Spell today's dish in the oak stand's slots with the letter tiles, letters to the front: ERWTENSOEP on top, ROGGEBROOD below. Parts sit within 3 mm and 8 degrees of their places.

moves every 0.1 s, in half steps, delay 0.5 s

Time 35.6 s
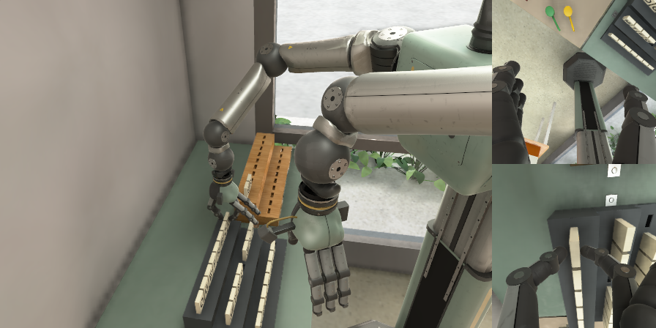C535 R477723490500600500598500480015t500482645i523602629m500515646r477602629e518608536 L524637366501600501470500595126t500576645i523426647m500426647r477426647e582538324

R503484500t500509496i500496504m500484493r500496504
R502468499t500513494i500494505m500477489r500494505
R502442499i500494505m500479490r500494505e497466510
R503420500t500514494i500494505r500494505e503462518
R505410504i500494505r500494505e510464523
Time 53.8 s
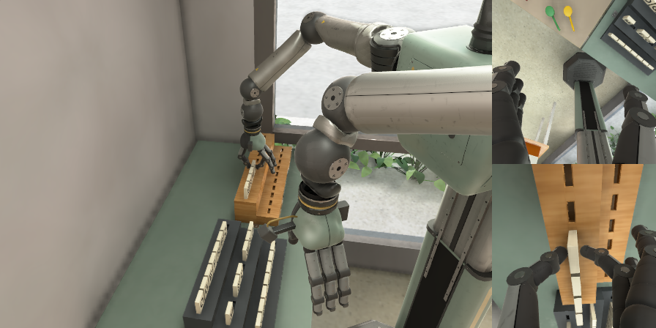C535 R501718556500600500598500480017t500482645i523578645m500516646r477577645e555596570 L524637366501600501470500595126t500576645i523426647m500426647r477426647e582538324

Ri500508494r500508494
hold
R503488498
R503474498i500501499r500501499
R503456498
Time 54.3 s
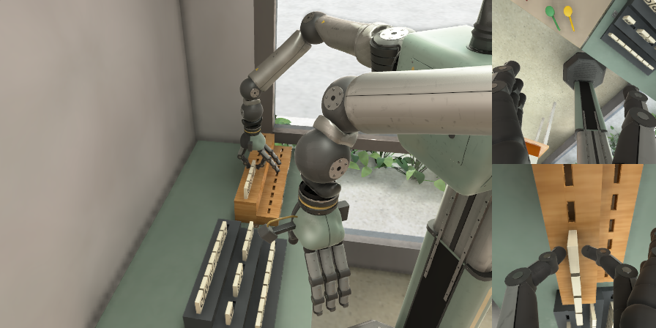C535 R501718556500600500598500480020t500480645i523596635m500518646r477596635e554596570 L524637366501600501470500595126t500576645i523426647m500426647r477426647e582538324

R502436496
R500432483
R497444460
R495464434
R490484410
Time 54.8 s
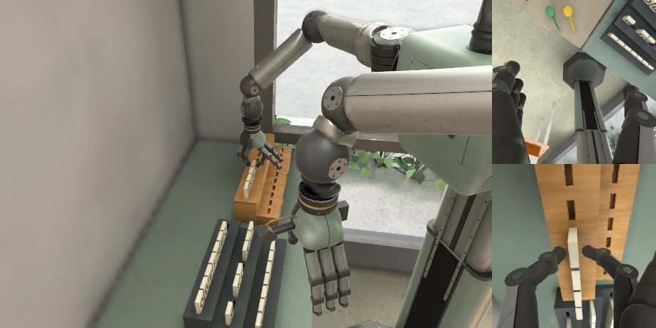C535 R501715556500600500598500480020t500480645i523602630m500518646r477602630e556595571 L524637366501600501470500595126t500576645i523426647m500426647r477426647e582538324

R488500394e438504474
R488512391e430502467
R489514393
R491516392
R492516393
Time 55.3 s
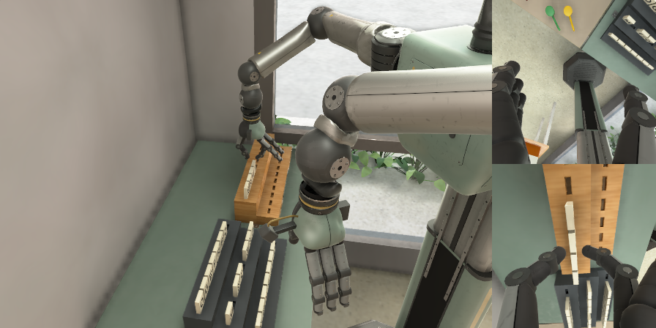C535 R500701546500600500598500480020t500480645i523603629m500518646r477603629e559593572 L524637366500600501470500595126t500576645i523426647m500426647r477426647e582538324

R491516392
R489516393
R489514393e429514426
R491514392e433514421
R489514393e439520416
